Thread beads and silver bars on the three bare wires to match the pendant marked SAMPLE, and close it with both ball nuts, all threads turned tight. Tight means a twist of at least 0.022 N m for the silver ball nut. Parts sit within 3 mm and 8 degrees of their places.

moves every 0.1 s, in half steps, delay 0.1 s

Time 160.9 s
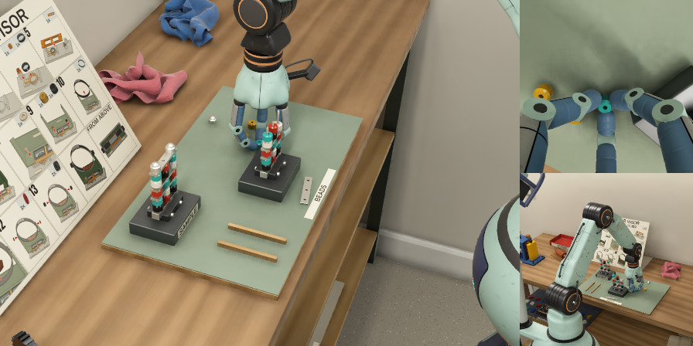C538 R508695522500600500492500400009t500486646i511506646m489506646e558567493

R500474500m509494495
R500452500500502500500
R501426496500508500500
R506408487501516498500
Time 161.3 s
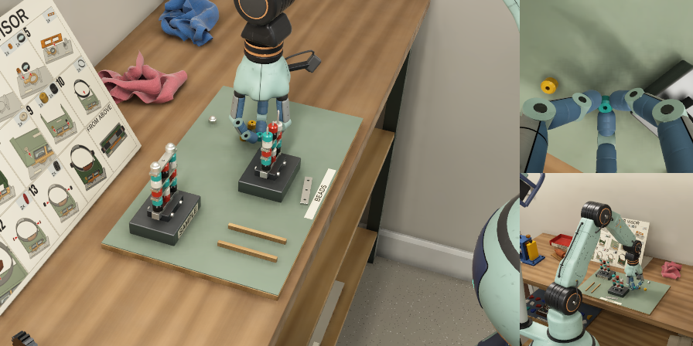C538 R508690522500600500491500400009t500486646i511506646m489506646e560564492

R511400476501522498500
R514402462498526499500
R520414448498528499500
R523440444500524500500
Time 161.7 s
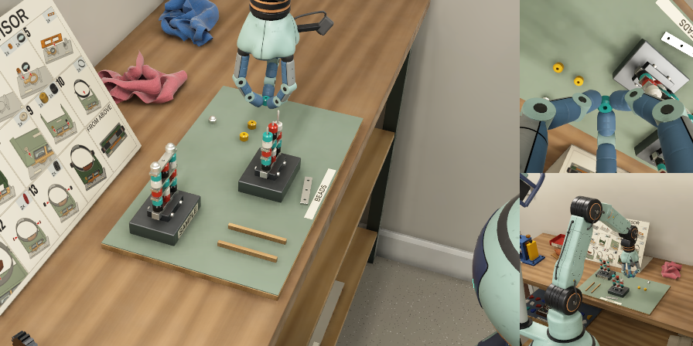C538 R510668517500600500475500403009t500486646i511506646m489506646e572553484

R519480453500516500500
R510508470499508498500
R504510486
R501504498
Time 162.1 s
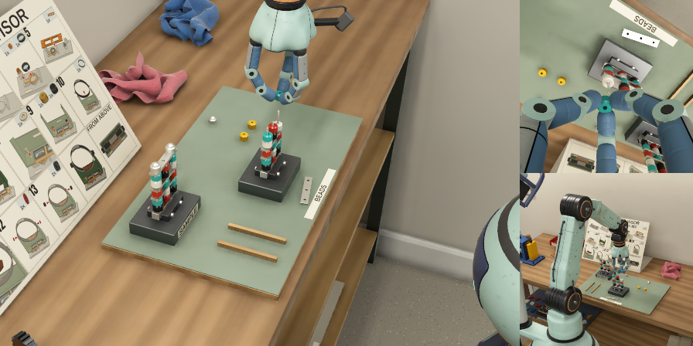C538 R515662507500600500463500407009t500486646i511506646m489506646e579548478

R500502500
hold
hold
R500510500
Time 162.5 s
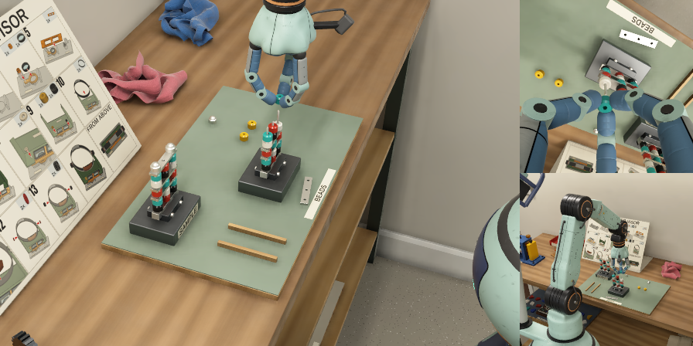C538 R515662506500600500463500407009t500486646i511506646m489506646e579549478

R500518500
R500516500
R500508500t500508496m508493495
R500508500
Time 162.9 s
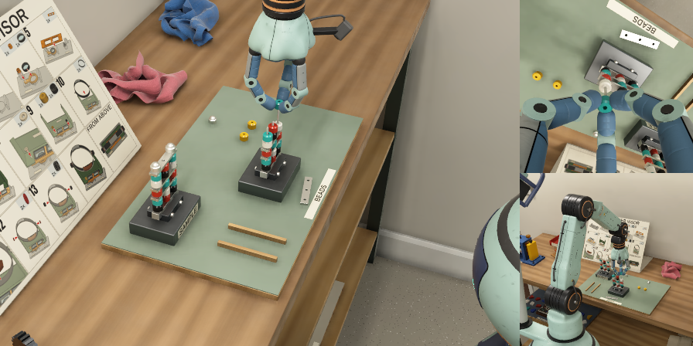C538 R515665506500600500463500407009t500486646i511506646m489506646e577549479

R500508500
R500506500
hold
hold
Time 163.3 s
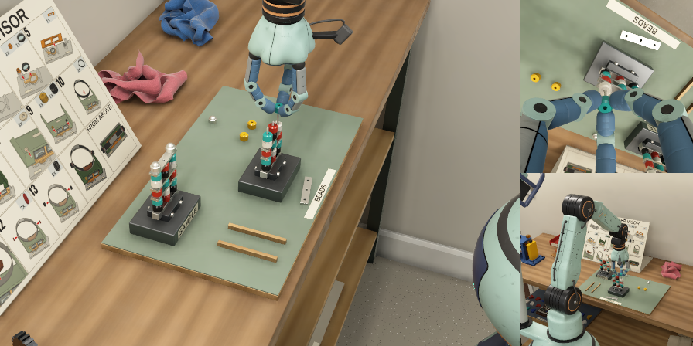C538 R515666506500600500463500407009t500486646i511506646m489506646e577550479

hold
R500518500
R500532500i492495496
R500524500
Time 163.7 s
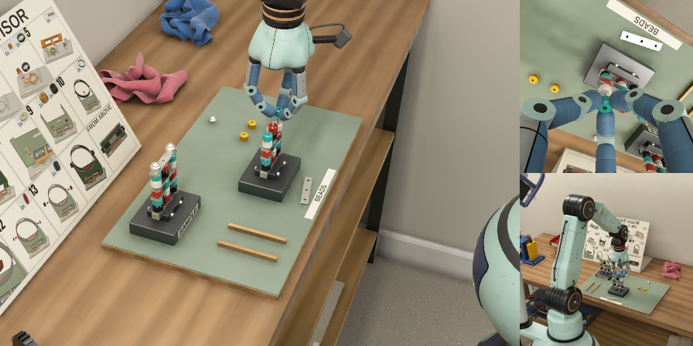C538 R515669506500600500463500407009t500486646i510506646m489506646e576550480

R500508500
hold
hold
Rt500504498i496497498m504497498
Rt500501500i499500500m501500500
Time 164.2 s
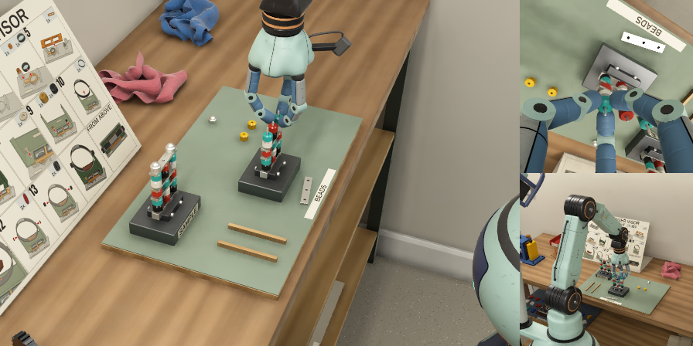C538 R515671506500600500463500407009t500486646i511506646m489506646e574551480

Rt500498500i502501500m498501500
Rt500497500i502501500
hold
Rt500499500m499500500
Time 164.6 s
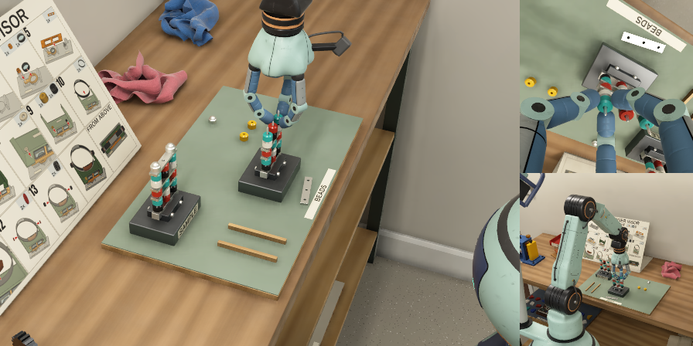C538 R515671506500600500463500407014t500484646i513507646m487507646e574551480

Ri502501500m498501500
Rm498502500
R500490500i502501500
R500472500t500499500
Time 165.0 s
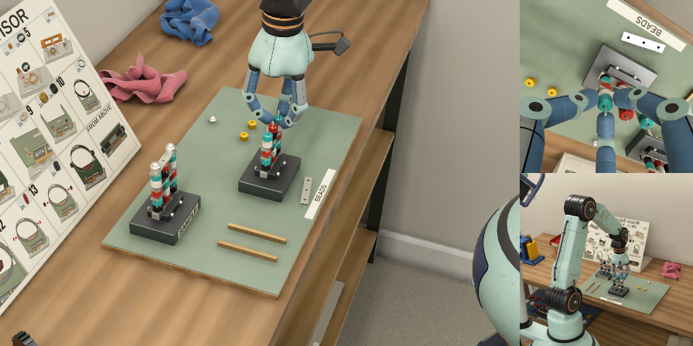C538 R515671506500600500463500407017t500483646i514508646m485508646e574551480

R500454500
R500440500
R509456482500494500500
R528498450500480500500
